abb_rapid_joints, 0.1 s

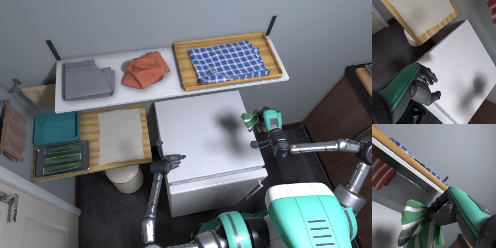R joints 143 33 -105 123 51 -86 98, 516 -49 369, 63 -8 -77, 77 -9 63, 2, tips 16 34 125, 21 51 126, 4 51 126, -13 47 122, -28 49 109. L joints 42 103 -34 117 114 -57 99, 455 324 176, 22 -84 -49, -36 -54 76, 24, tips 15 -27 124, 21 -66 125, 4 -66 125, -12 -67 121, -27 -69 109. Torso joints 236. Base. Camera 19 432 1360, 45 -13 -88, -19 -98 4
T_ROB_R: MoveAbsJ [143.3,33.4,-105.4,122.5,51.0,-85.5,98.3], vmax, fine, tool0;
T_ROB_R: g_MoveTo 1.5;
T_ROB_R: Set_thumb [15.9,34.4,125.1];
T_ROB_R: Set_index [20.8,51.0,125.8];
T_ROB_R: Set_middle [4.4,50.9,125.6];
T_ROB_R: Set_ring [-12.7,47.2,121.5];
T_ROB_R: Set_little [-28.0,48.8,109.4];
T_ROB_L: MoveAbsJ [42.1,103.2,-34.2,116.6,114.1,-57.0,99.3], vmax, fine, tool0;
T_ROB_L: g_MoveTo 24.4;
T_ROB_L: Set_thumb [15.2,-26.9,124.2];
T_ROB_L: Set_index [21.3,-66.1,125.0];
T_ROB_L: Set_middle [3.9,-66.5,125.4];
T_ROB_L: Set_ring [-12.2,-67.3,121.3];
T_ROB_L: Set_little [-27.1,-68.8,109.3];
Set_torso [236.0];
Set_base [0.0,0.0,0.0];

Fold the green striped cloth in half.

T_ROB_R: MoveAbsJ [144.0,35.9,-105.7,124.9,46.0,-83.3,97.9], vmax, fine, tool0;
T_ROB_R: g_MoveTo 0.0;
T_ROB_R: Set_thumb [15.6,48.0,121.0];
T_ROB_R: Set_index [20.3,43.5,122.8];
T_ROB_R: Set_middle [4.4,47.5,124.5];
T_ROB_R: Set_ring [-12.4,47.6,121.2];
T_ROB_R: Set_little [-27.9,48.7,109.4];
T_ROB_L: Set_index [21.3,-66.9,125.8];
T_ROB_L: Set_middle [3.9,-66.5,125.6];
T_ROB_L: Set_little [-27.0,-68.9,109.3];
Set_base [-0.1,-0.2,0.0];
